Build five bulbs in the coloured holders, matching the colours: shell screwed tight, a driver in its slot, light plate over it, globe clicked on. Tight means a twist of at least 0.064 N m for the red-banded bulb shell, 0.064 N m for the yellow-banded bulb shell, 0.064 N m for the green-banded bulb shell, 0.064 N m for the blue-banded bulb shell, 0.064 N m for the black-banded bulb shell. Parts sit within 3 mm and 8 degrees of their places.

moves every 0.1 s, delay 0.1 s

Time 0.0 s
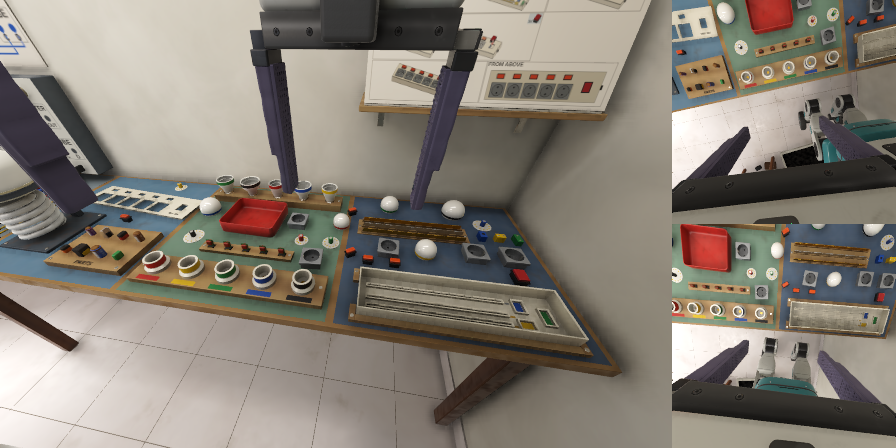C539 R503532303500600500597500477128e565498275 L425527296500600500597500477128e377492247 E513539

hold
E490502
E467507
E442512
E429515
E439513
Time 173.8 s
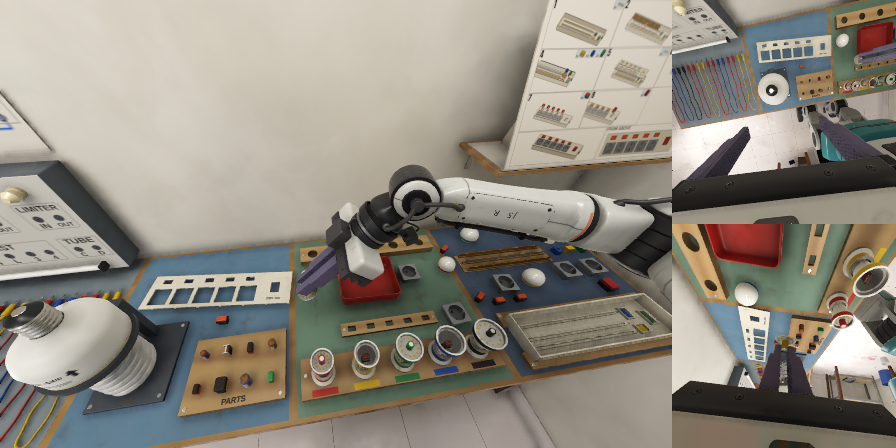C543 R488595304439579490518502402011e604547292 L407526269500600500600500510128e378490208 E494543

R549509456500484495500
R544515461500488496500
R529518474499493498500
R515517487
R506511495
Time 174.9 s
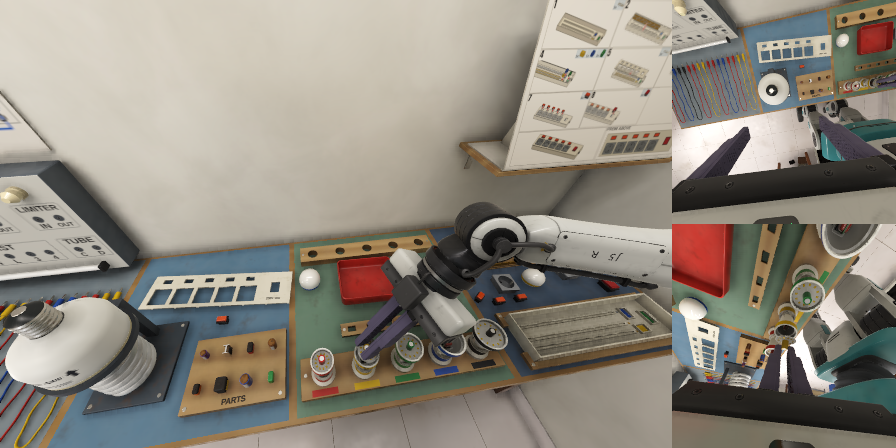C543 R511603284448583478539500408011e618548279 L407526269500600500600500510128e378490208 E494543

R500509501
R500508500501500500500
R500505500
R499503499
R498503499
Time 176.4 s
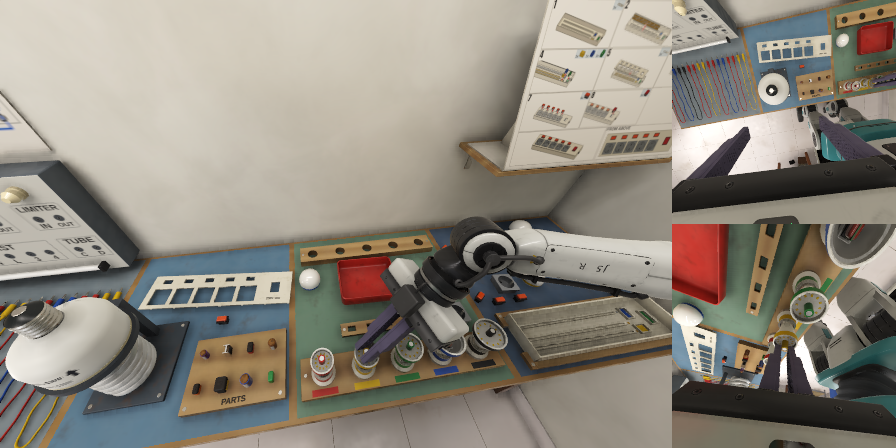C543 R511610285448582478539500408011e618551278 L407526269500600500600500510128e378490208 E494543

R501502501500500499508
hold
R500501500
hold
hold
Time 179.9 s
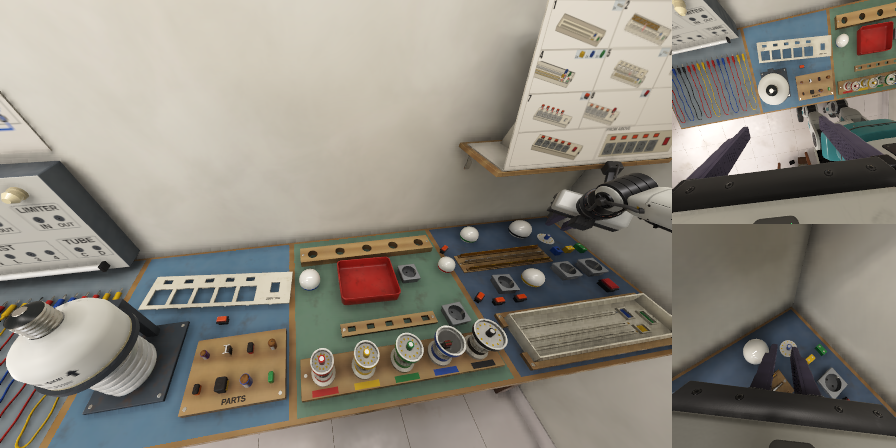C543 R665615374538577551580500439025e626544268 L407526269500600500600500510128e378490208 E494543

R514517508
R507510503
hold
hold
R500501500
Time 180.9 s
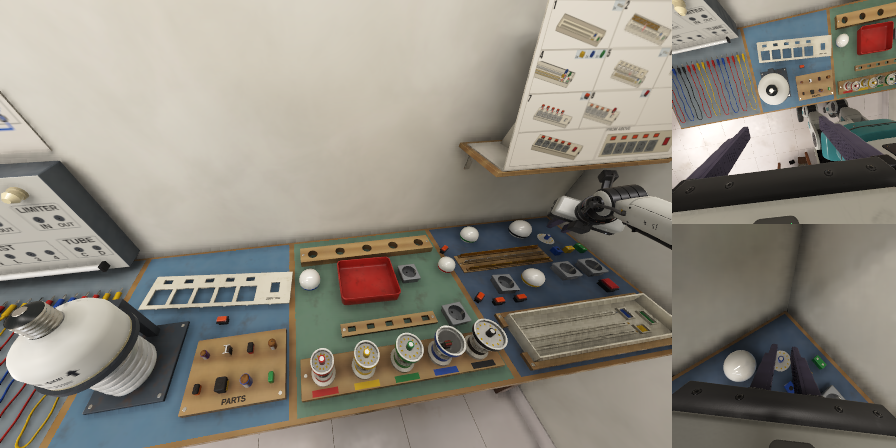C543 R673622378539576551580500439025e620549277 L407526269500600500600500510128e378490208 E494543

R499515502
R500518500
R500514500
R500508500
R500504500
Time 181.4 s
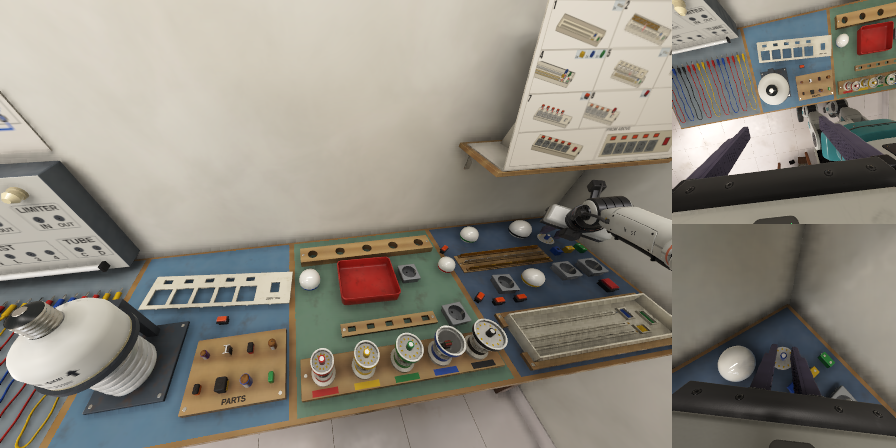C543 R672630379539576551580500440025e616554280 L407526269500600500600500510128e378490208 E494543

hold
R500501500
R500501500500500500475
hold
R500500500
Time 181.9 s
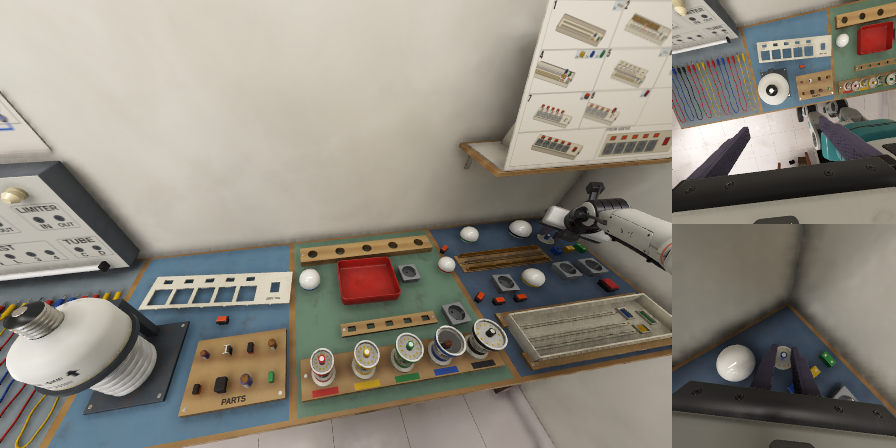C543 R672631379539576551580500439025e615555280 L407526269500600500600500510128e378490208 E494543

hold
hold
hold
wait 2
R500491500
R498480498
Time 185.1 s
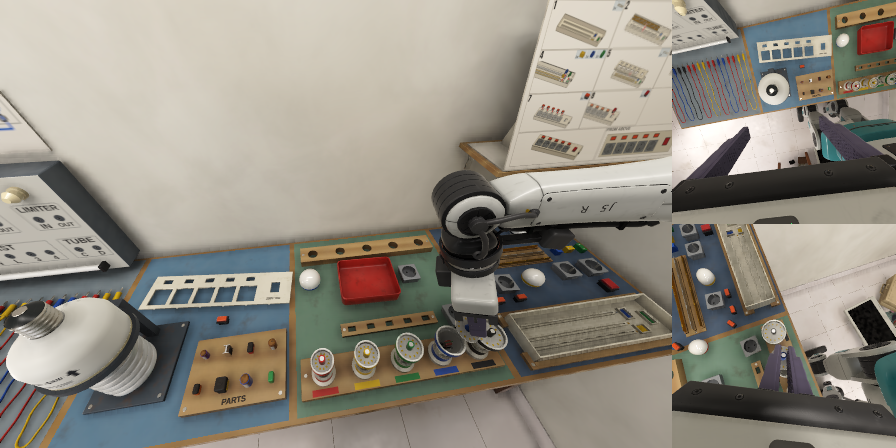C543 R560601291538592487464501407011e609526288 L407526269500600500600500510128e378490208 E494543

R493509497
hold
hold
hold
hold
R499504501
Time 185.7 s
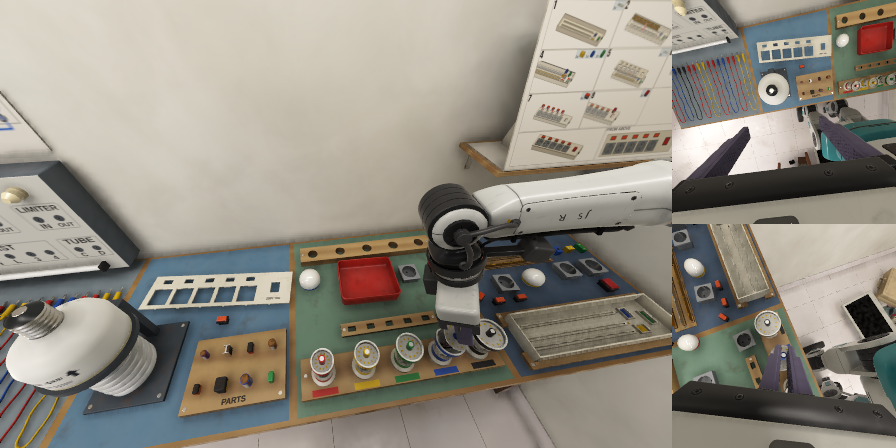C543 R557604290536592486463500407011e606527291 L407526269500600500600500510128e378490208 E494543

R498508502
R498509502
R499508501
R500506500
R502503499
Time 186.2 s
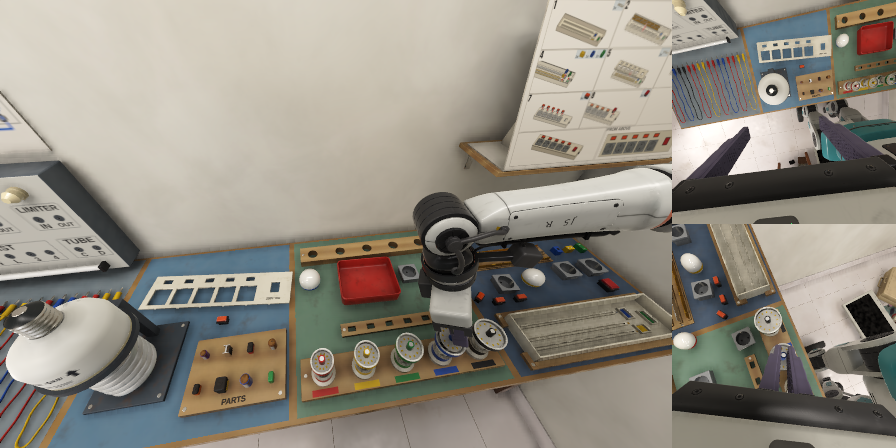C543 R556608290536592485463500407011e605529292 L407526269500600500600500510128e378490208 E494543

R502502499
R502503499
R500504500
R498504501
R497506502
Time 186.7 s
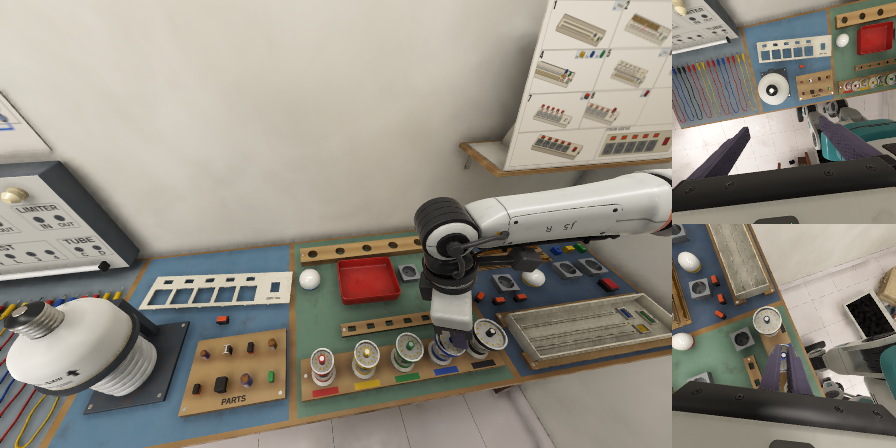C543 R557610290536592485462500407011e605530292 L407526269500600500600500510128e378490208 E494543

R498505502
R499503501
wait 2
R500502500500500500515
R500502500500500500508
hold
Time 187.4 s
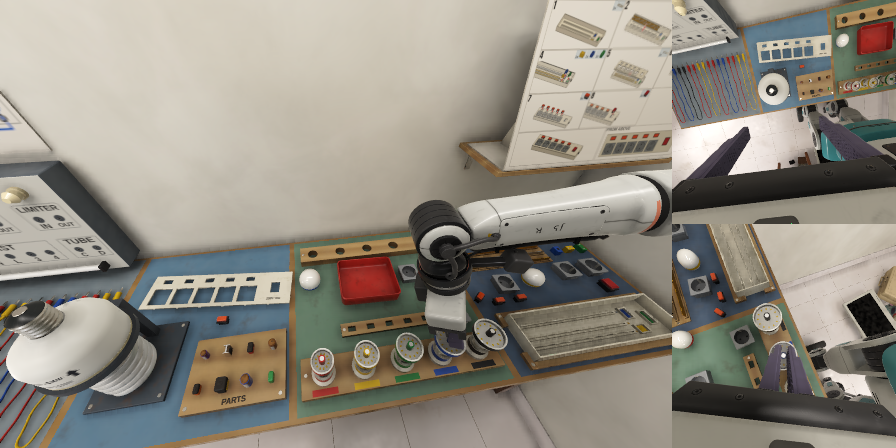C543 R556611291537592485462500407011e604531293 L407526269500600500600500510128e378490208 E494543

hold
hold
R500500500
R500498500
R500492500
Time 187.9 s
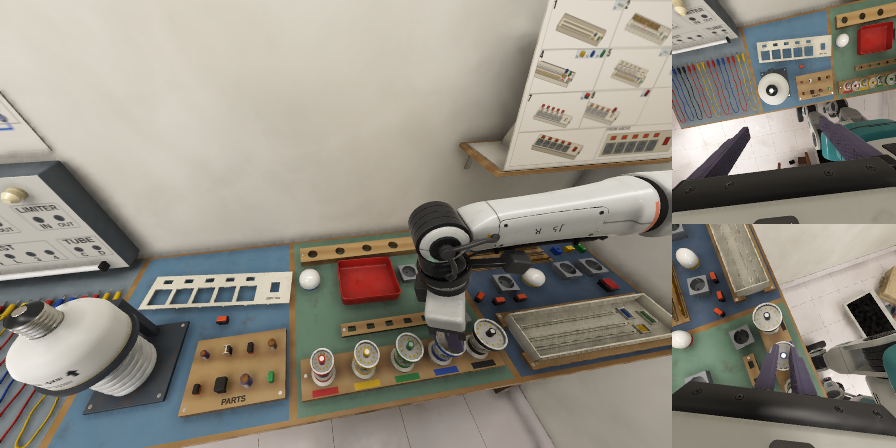C543 R556611290536592485462500407019e604531293 L407526269500600500600500510128e378490208 E494543

R498486501500499501500
R489483508501496502500
R477484516502491504500
R462489525502482509500
R451495533502474514540e480495511
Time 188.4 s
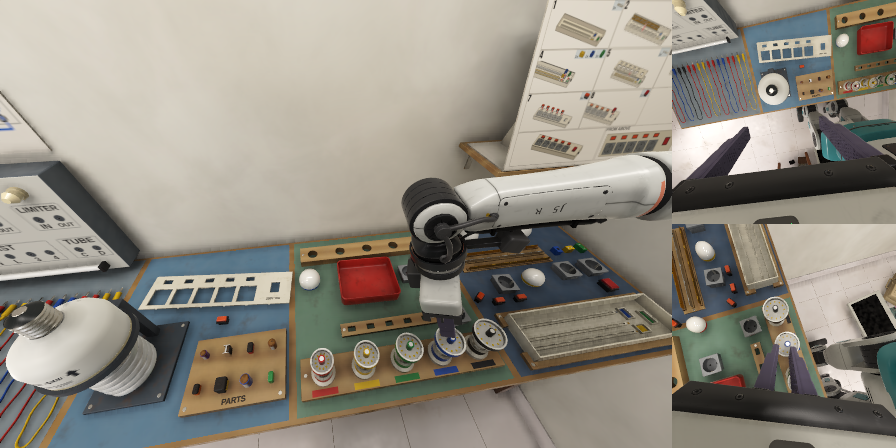C543 R546603297531595493477500403019e599527296 L407526269500600500600500510128e378490208 E494543

R447500534501470516540
R446503534500469517540
R445506533498468518536
R445508532496468518500
R446510531494469516500
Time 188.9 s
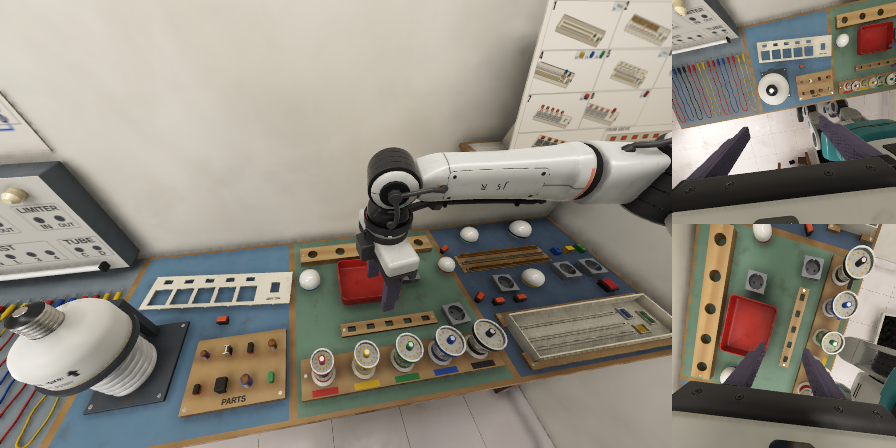C543 R516605316501600499536499407068e589532301 L407526269500600500600500510128e377490208 E494543

R447511530493470515500
R448514529492472514500
R450518528492475512500
R455523526494481508500
R461525522496487505500
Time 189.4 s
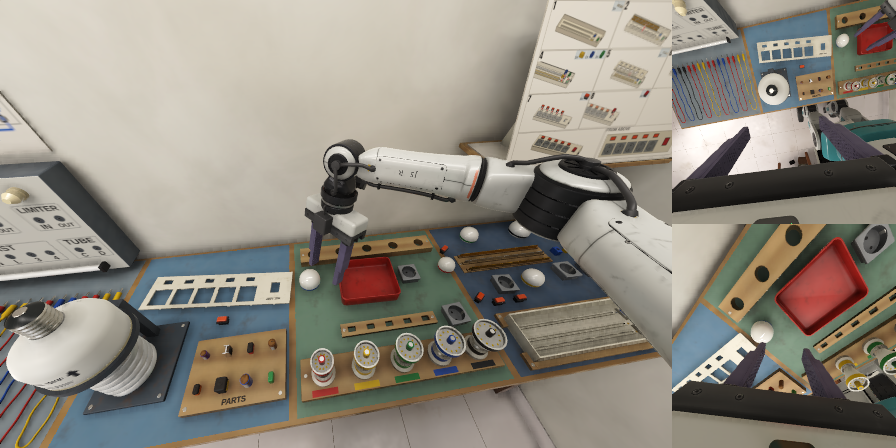C543 R488614331483596479576499435068e563543306 L407526269500600500600500510128e378490208 E494543

R475523514498493503500
R489519507
R497511504
hold
hold
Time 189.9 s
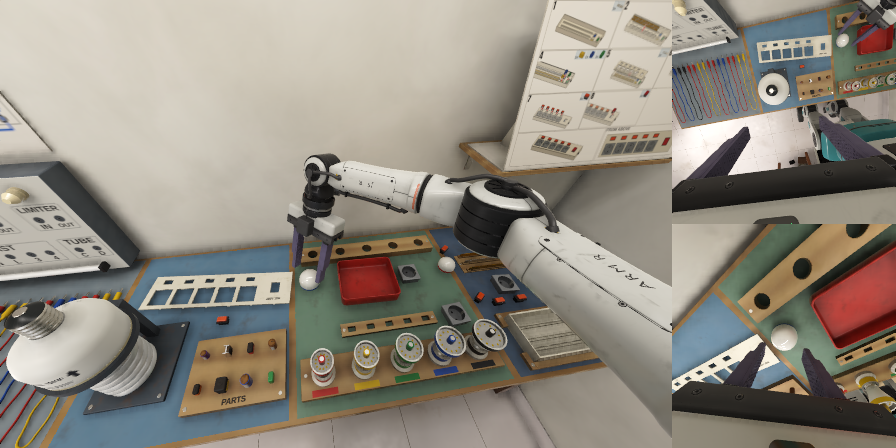C543 R481621336482595476580500440068e552548306 L407526269500600500600500510128e377490208 E494543

R500501500
hold
hold
hold
R500506501
R499513501
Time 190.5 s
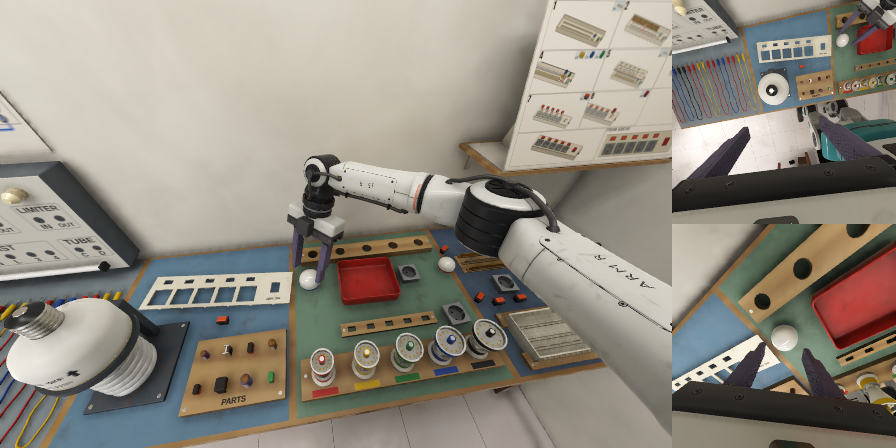C543 R481622336482596476580500440068e552549305 L407526269500600500600500510128e378490208 E494543

R499520501
R500524501
R500519500
R500511500
R500506500
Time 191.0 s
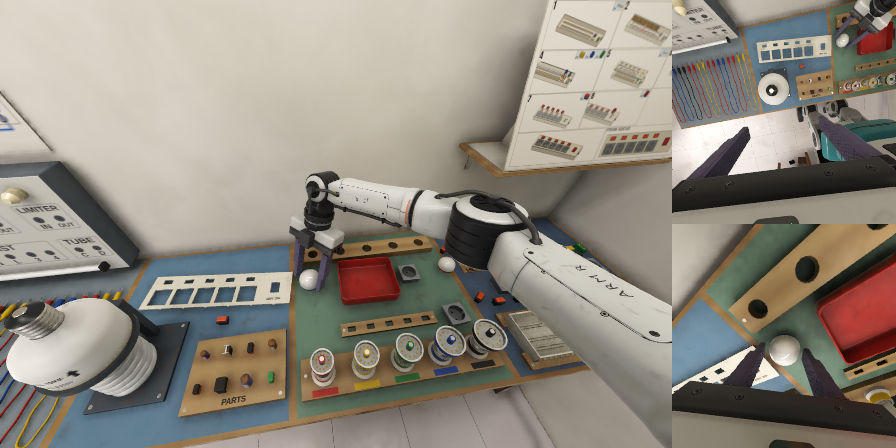C543 R481632336482595476580500440068e549553304 L407526269500600500600500510128e378490208 E494543

R500503500
hold
R500501500500500500478
hold
hold
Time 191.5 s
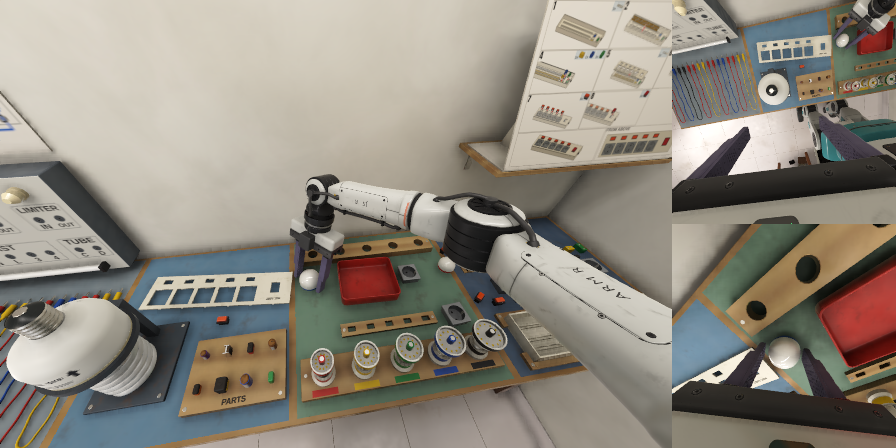C543 R481633336482596476580500440068e549554304 L407526269500600500600500510128e378490208 E494543

hold
hold
hold
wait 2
R500491500
R502480499
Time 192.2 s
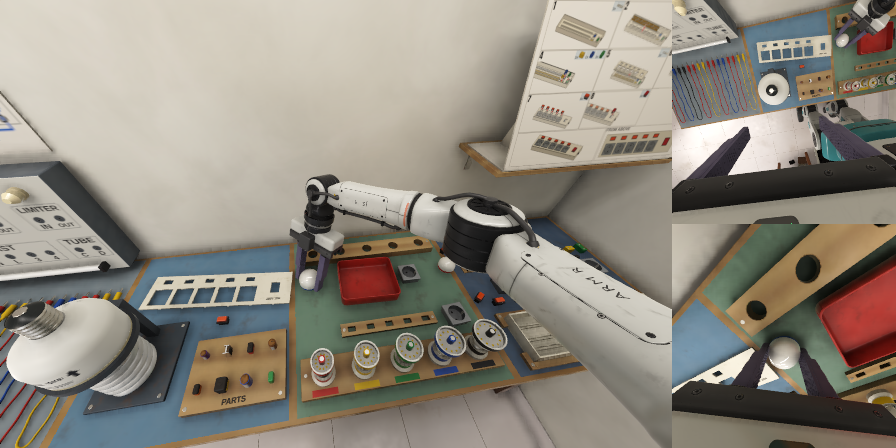C543 R481633336482596476580500440055e549554304 L407526269500600500600500510128e378490208 E494543

R510467494
R519457488500498500500
R531457481500497500500
R540463474499496500500
R545469471498494500500e552484494
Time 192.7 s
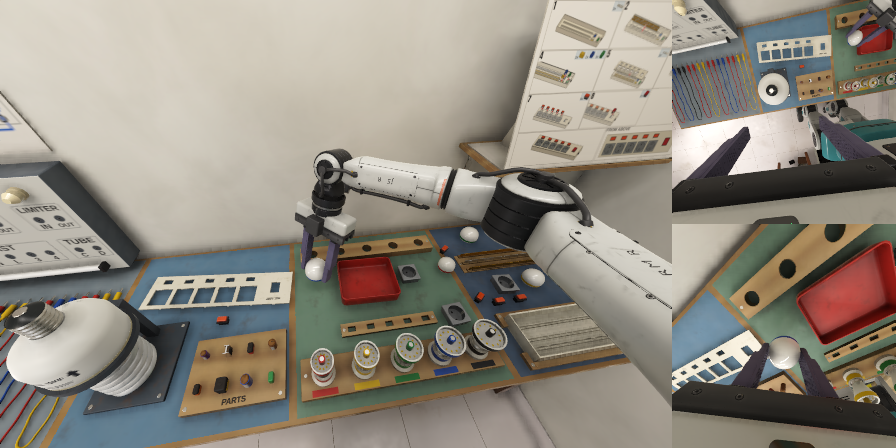C543 R489615331483596478581501442055e564545306 L407526269500600500600500510128e378490208 E494543

R548475469498493499500e552485489
R551481468498494499500e551488485
R552485467498494499500
R552488467499493500500
R553491467499493500500
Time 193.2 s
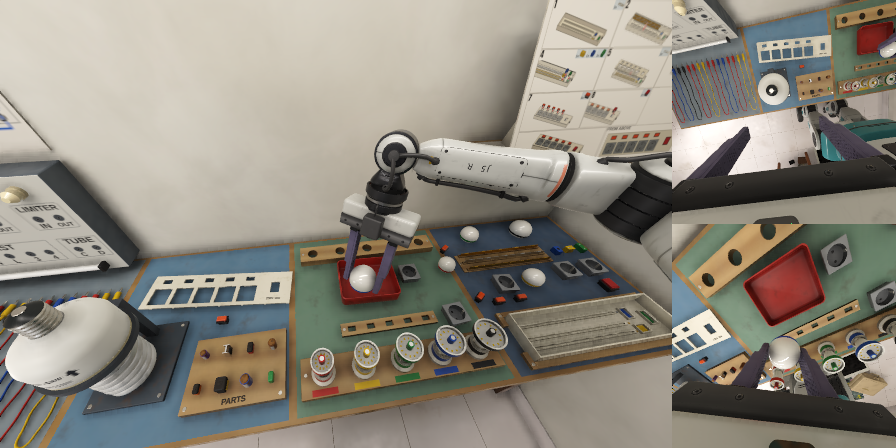C543 R518601312485596475588501452055e599537296 L407525269500600500600500510128e378490208 E494543

R553495466498493499500
R552499466499494499500
R551504468499495499500
R546509471499496499500
R532513479
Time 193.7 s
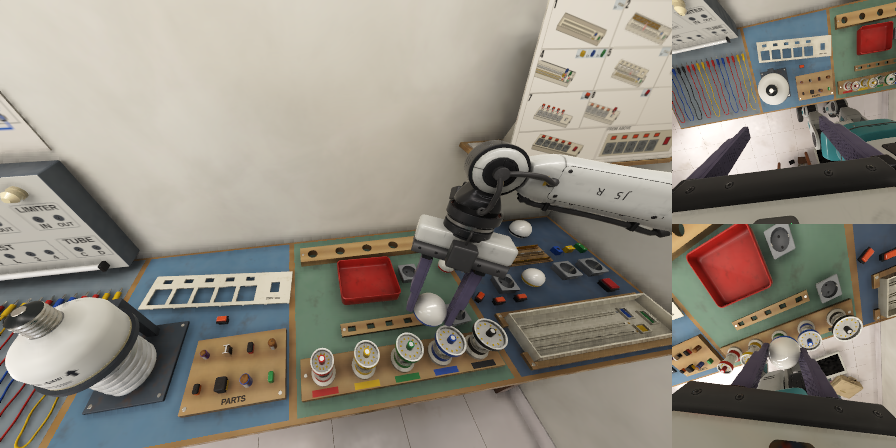C543 R544600296488596474592501461055e619537279 L407526269500600500600500510128e378490208 E494543

R517513489
R507508496
hold
hold
hold
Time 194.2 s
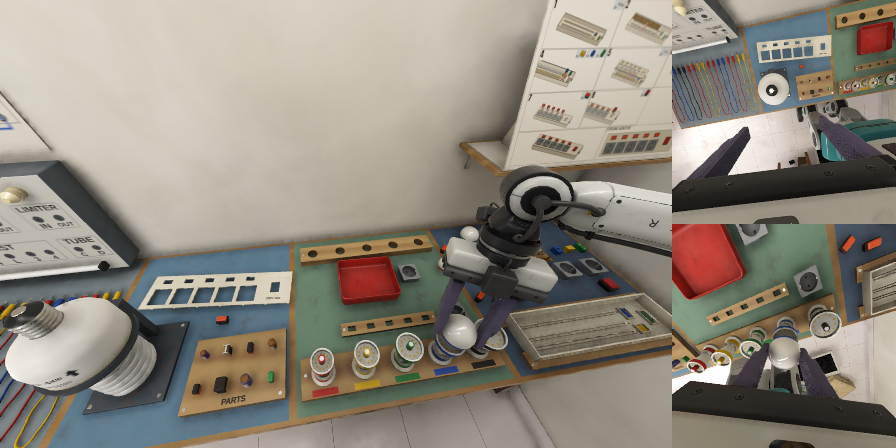C543 R553605290489596473593500463055e626538270 L407526269500600500600500510128e378490208 E494543

hold
R500507500
R500513500
R500514500
R500511501
R500508500
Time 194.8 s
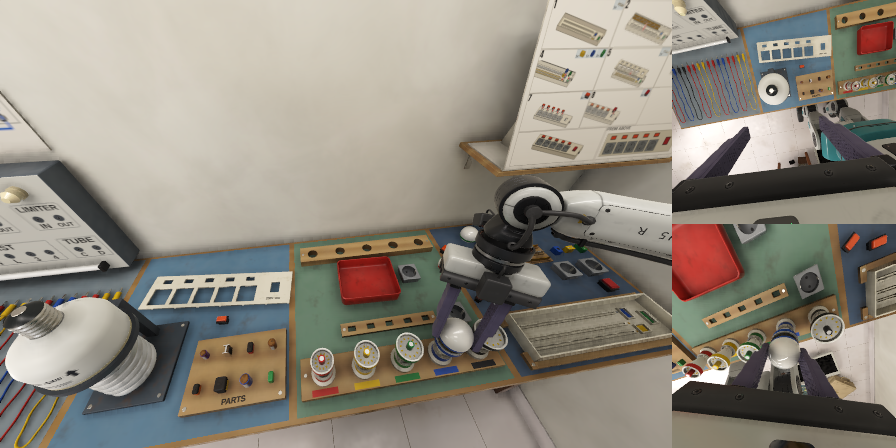C543 R553610290489596473593500463055e625540270 L407526269500600500600500510128e378490208 E494543

R500506500
R500505500e499498501
R500504500
hold
R500503500500500500500
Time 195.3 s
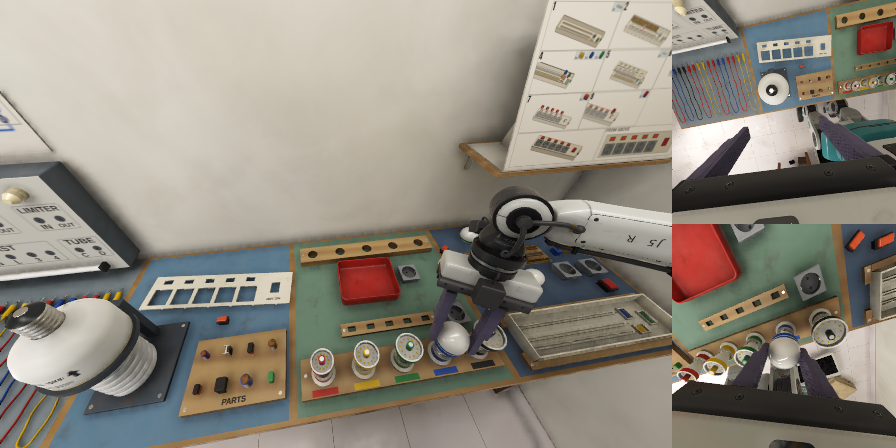C543 R554612290489596473593500463055e625541270 L407526269500600500600500510128e377490208 E494543

hold
hold
R500501500
R500499500
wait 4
R500499500500500500514
R500499500500500500511
hold
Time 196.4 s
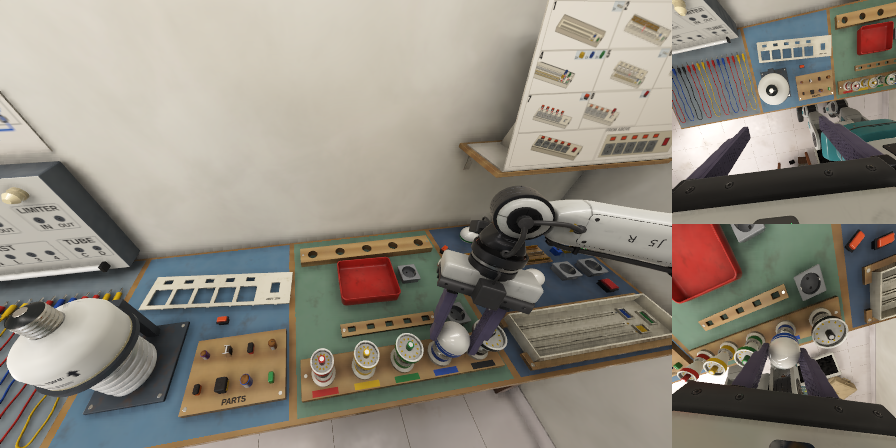C543 R554612290489596473593500463055e625540270 L407526269500600500600500510128e377490208 E494543

hold
hold
hold
R500495500
R500486500
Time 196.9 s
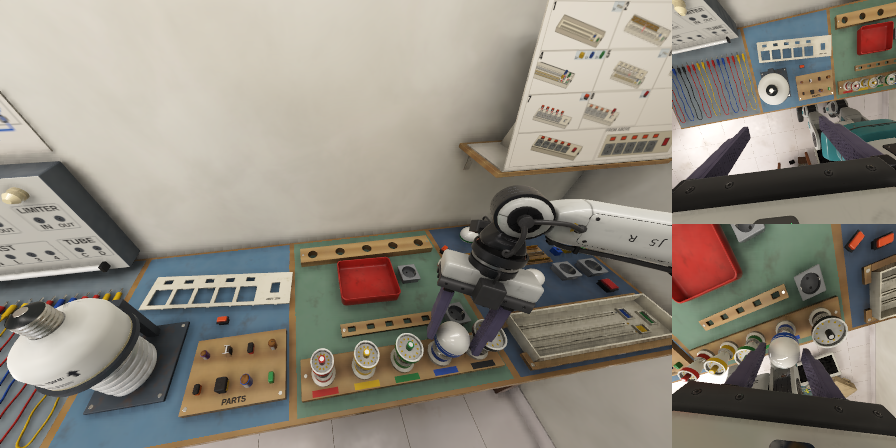C543 R554612290489596473593500463066e625540270 L407526269500600500600500510128e377490208 E494543

R500478500
R502471500
R511472507
R526481516501500499500
R540490524503500498500
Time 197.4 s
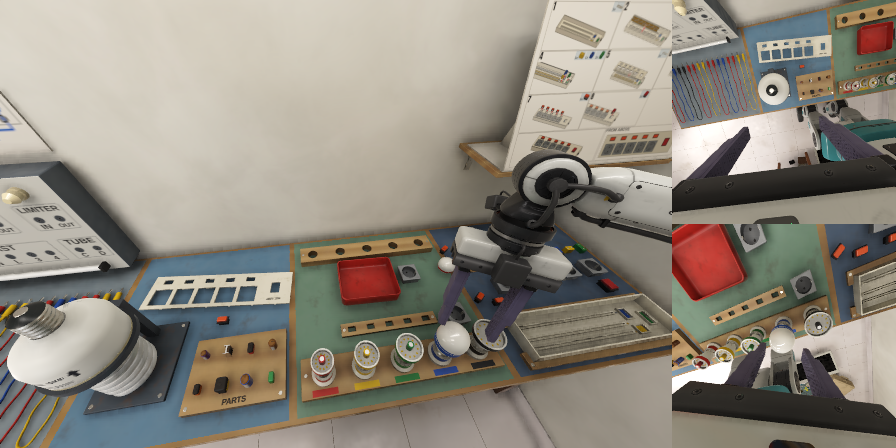C543 R559598293489596474593500462066e628536267 L407526269500600500600500510128e378490208 E494543

R550498530505500498500
R554503532506500498494
R555507533507500497500
R555510533507500496500
R555513533507500496500
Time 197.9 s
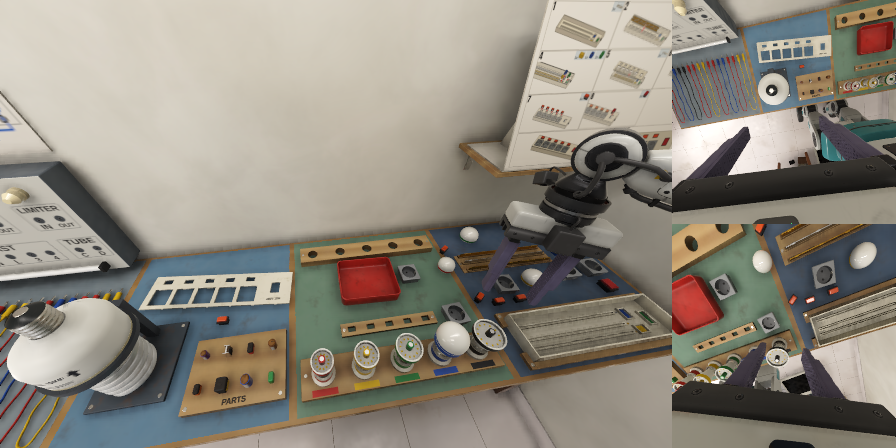C543 R585599309492598483593501462066e632536258 L407526269500600500600500510128e377490208 E494543

R554515534507500496500
R554517533507499497500
R553519533507499497500
R552522532507500496500e498500506 Le501500500
R549527530506500497500
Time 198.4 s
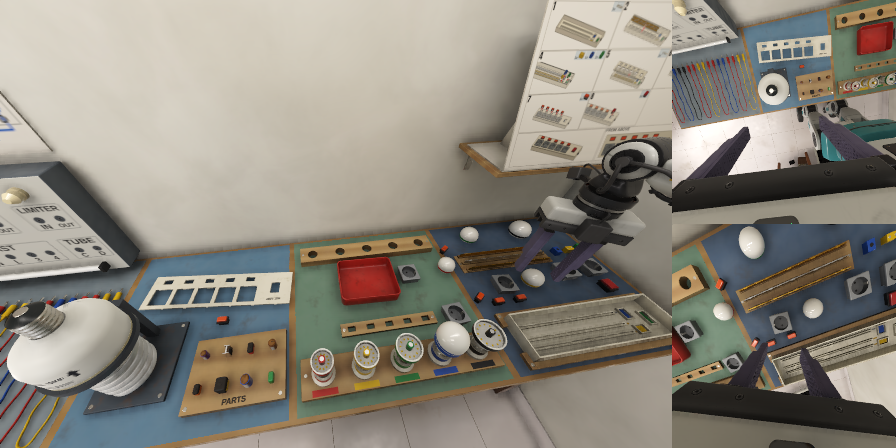C543 R618609328498600496593501463060e632537257 L407526269500600500600500510128e378490208 E494543

R545531528504500498500
R533531520503500498500
R518526512
R507517505
hold
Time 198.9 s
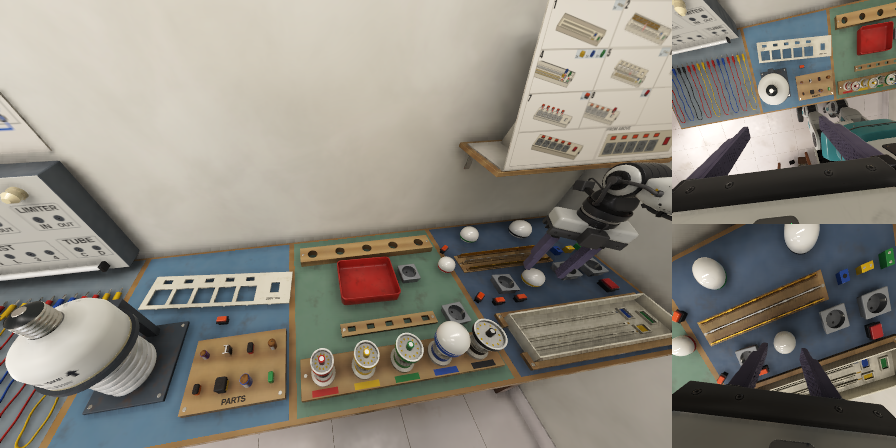C543 R633623337499600500593501463060e629541264 L407526269500600500600500510128e378490208 E494543

R500502501
hold
hold
hold
R500505501
R500511502
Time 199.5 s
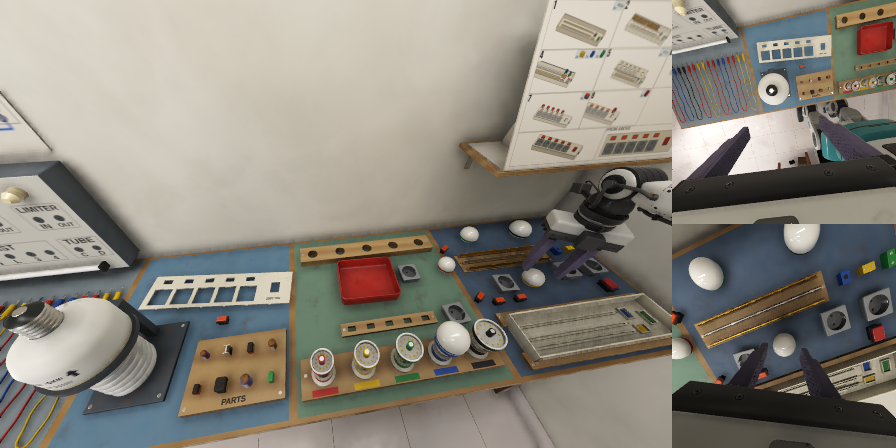C543 R633624337500600500593500463060e629541264 L407526269500600500600500510128e378490208 E494543

R500519502
R500522501
R500517500
R500510500
R500505500
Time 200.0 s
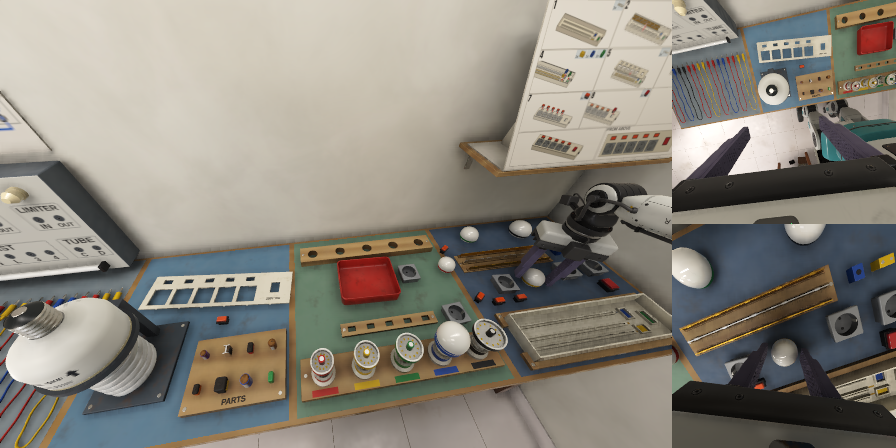C543 R633633338500600500593500463060e628544266 L407526269500600500600500510128e378490208 E494543

R500503500
hold
hold
R500500500500500500478
hold
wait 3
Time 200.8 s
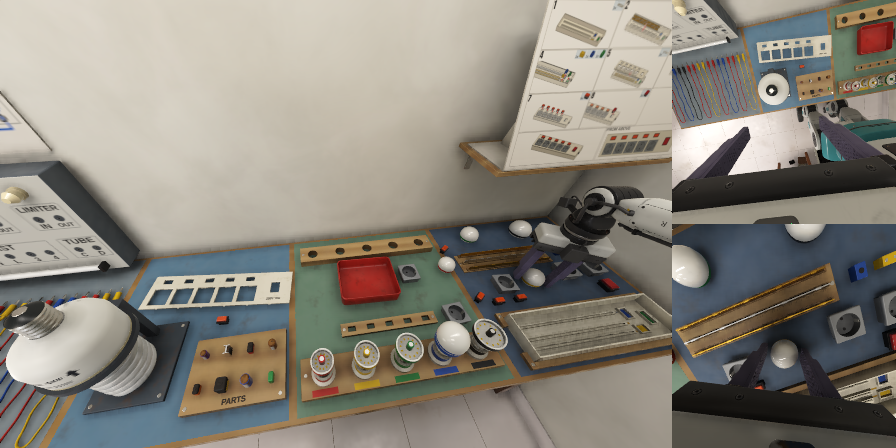C543 R633634338500600500593500463049e627544266 L407526269500600500600500510128e378490208 E494543

hold
hold
hold
R500490500
R497479499
R487466494
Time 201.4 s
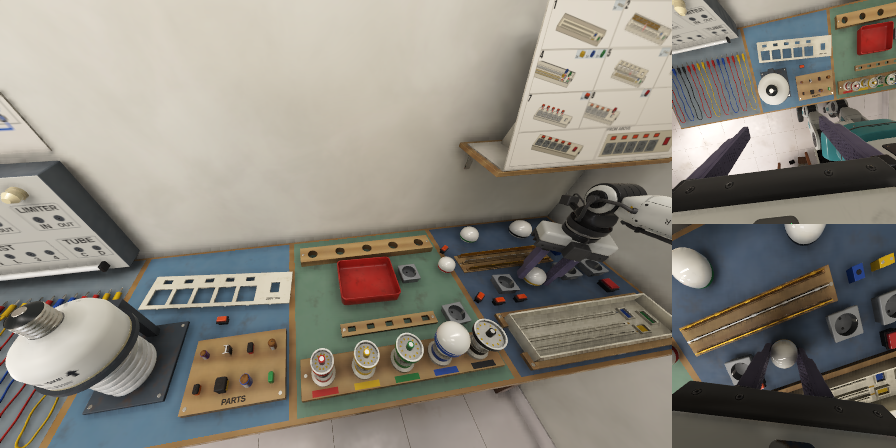C543 R633631338500600500593500463047e628544266 L407526269500600500600500510128e378490208 E494543

R475457489
R463458483499500500500
R454464479
R449471477
R446476476
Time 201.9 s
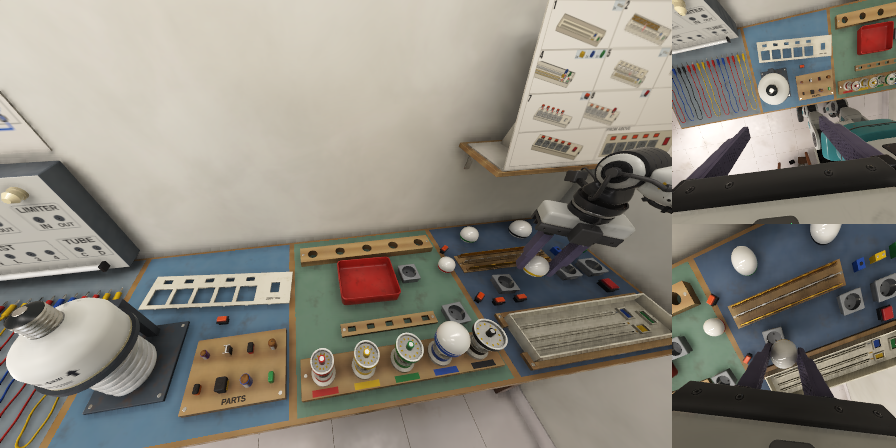C543 R615610330501600501593500463047e632538257 L407526269500600500600500510128e378490208 E494543

R444480475
R443483475e499495505
R442486474e497496510
R441488474e495498516
R441490474e491498522
